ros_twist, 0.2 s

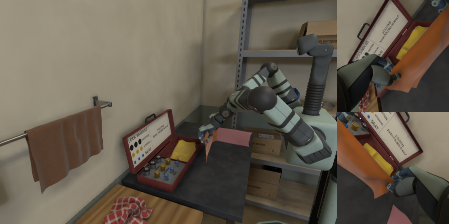R 501 -57 157, 0 0 -100, 100 1 0, 0, tips 17 38 101, 17 51 105, 4 36 104, -11 38 102. L 502 123 155, 0 1 -100, -100 0 0, 0, tips 15 -32 103, 17 -44 104, 6 -41 106, -11 -38 102. Base. Camera 268 1049 616, 41 -86 -30, -90 -43 -2

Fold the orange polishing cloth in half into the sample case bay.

right_twist: {linear: {x: 0.000, y: 0.000, z: 0.000}, angular: {x: 0.00, y: 0.00, z: 0.00}}
right_gripper: {position: 0.000}
right_thumb: {thumb_x: 0.000, thumb_y: 0.000, thumb_z: 0.000}
right_index: {index_x: 0.000, index_y: 0.000, index_z: 0.000}
right_middle: {middle_x: 0.000, middle_y: 0.000, middle_z: 0.000}
right_ring: {ring_x: 0.000, ring_y: 0.000, ring_z: 0.000}
left_twist: {linear: {x: 0.000, y: 0.000, z: 0.000}, angular: {x: 0.00, y: 0.00, z: 0.00}}
left_gripper: {position: 0.000}
left_thumb: {thumb_x: 0.000, thumb_y: 0.000, thumb_z: 0.000}
left_index: {index_x: 0.000, index_y: 0.000, index_z: 0.000}
left_middle: {middle_x: 0.000, middle_y: 0.000, middle_z: 0.000}
left_ring: {ring_x: 0.000, ring_y: 0.000, ring_z: 0.000}
cmd_vel: {linear: {x: 0.000, y: 0.000}, angular: {z: 0.00}}
